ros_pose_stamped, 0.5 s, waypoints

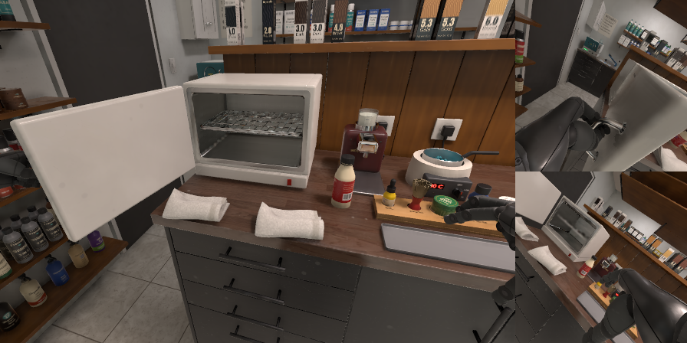R 457 -187 1086, 44 18 -88, 81 33 48, 94, tips 15 -7 124, 24 101 125, 7 101 125, -10 41 66, -21 39 60. L 445 586 1113, 44 -79 -43, -87 -49 0, 0, tips 14 -51 120, 23 -47 124, 5 -51 124, -10 -43 56, -22 -42 51. Base. Head 17 23. Camera 126 29 1358, 84 27 -47, 30 -95 -3
right_pose: {position: {x: 0.4569, y: -0.1873, z: 1.0862}, orientation: {x: 0.541, y: 0.804, z: 0.205, w: 0.138}}
right_gripper: {position: 0.0936}
right_thumb: {thumb_x: 0.0147, thumb_y: -0.0073, thumb_z: 0.1243}
right_index: {index_x: 0.0238, index_y: 0.1012, index_z: 0.1255}
right_middle: {middle_x: 0.0066, middle_y: 0.1013, middle_z: 0.1250}
right_ring: {ring_x: -0.0098, ring_y: 0.0405, ring_z: 0.0659}
right_little: {little_x: -0.0212, little_y: 0.0391, little_z: 0.0595}
left_pose: {position: {x: 0.4452, y: 0.5857, z: 1.1132}, orientation: {x: 0.731, y: -0.427, z: 0.459, w: 0.269}}
left_gripper: {position: 0.0000}
left_thumb: {thumb_x: 0.0143, thumb_y: -0.0514, thumb_z: 0.1201}
left_index: {index_x: 0.0231, index_y: -0.0469, index_z: 0.1244}
left_middle: {middle_x: 0.0048, middle_y: -0.0509, middle_z: 0.1235}
left_ring: {ring_x: -0.0098, ring_y: -0.0431, ring_z: 0.0555}
left_little: {little_x: -0.0221, little_y: -0.0415, little_z: 0.0507}
base: {forward: 0.0000, left: 0.0000, turn_left: 0.000}
head: {pan: 0.302, tilt: 0.400}

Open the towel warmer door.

right_pose: {position: {x: 0.4566, y: -0.1873, z: 1.0864}, orientation: {x: 0.541, y: 0.804, z: 0.205, w: 0.138}}
right_gripper: {position: 0.0932}
right_thumb: {thumb_x: 0.0147, thumb_y: -0.0071, thumb_z: 0.1241}
right_index: {index_x: 0.0240, index_y: 0.1014, index_z: 0.1252}
right_middle: {middle_x: 0.0066, middle_y: 0.1014, middle_z: 0.1250}
right_ring: {ring_x: -0.0098, ring_y: 0.0406, ring_z: 0.0651}
right_little: {little_x: -0.0210, little_y: 0.0392, little_z: 0.0595}
left_pose: {position: {x: 0.4480, y: 0.5998, z: 1.1136}, orientation: {x: 0.729, y: -0.433, z: 0.458, w: 0.268}}
left_gripper: {position: 0.0006}
left_thumb: {thumb_x: 0.0197, thumb_y: -0.0756, thumb_z: 0.1046}
left_index: {index_x: 0.0182, index_y: -0.0309, index_z: 0.1164}
left_middle: {middle_x: 0.0050, middle_y: -0.0360, middle_z: 0.1146}
left_ring: {ring_x: -0.0099, ring_y: -0.0433, ring_z: 0.0553}
left_little: {little_x: -0.0218, little_y: -0.0415, little_z: 0.0506}
head: {pan: 0.300, tilt: 0.401}
